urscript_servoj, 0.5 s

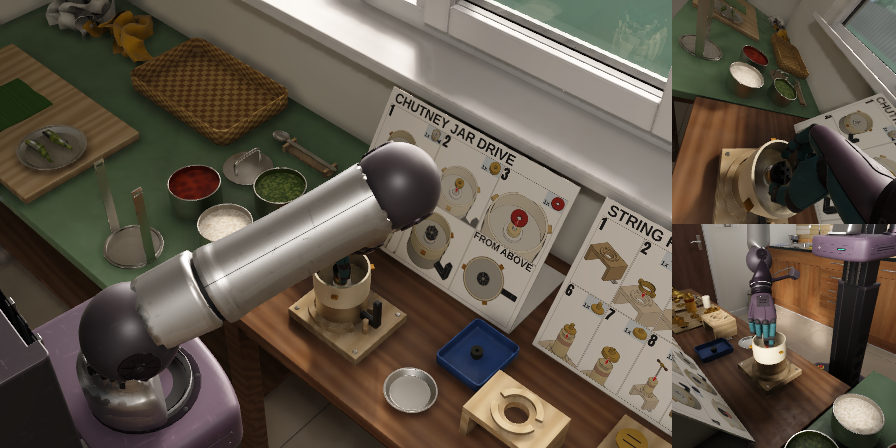R joints 20 69 37 100 4 3 -75, 521 174 129, 0 -1 -100, 46 89 -1, 24, tips 15 20 124, 15 74 125, 6 43 74, -10 40 66, -21 39 59. Torso joints 821. Base. Camera -172 -655 1313, 45 55 -71, 77 -64 0
servoj([0.3546, 1.1960, 0.6504, 1.7419, 0.0614, 0.0517, -1.3154])
rq_move(192)
set_thumb([0.015, 0.020, 0.124])
set_index([0.015, 0.074, 0.125])
set_middle([0.006, 0.043, 0.074])
set_ring([-0.010, 0.040, 0.066])
set_little([-0.021, 0.039, 0.059])
set_torso([0.821])
set_base([0.000, 0.000, 0.0000])

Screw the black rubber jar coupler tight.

servoj([0.2466, 1.4017, 0.7787, 1.1982, -0.3000, 1.1083, -2.0324])
rq_move(191)
set_index([0.015, 0.073, 0.125])
set_torso([0.820])
set_base([0.000, 0.000, -0.0002])
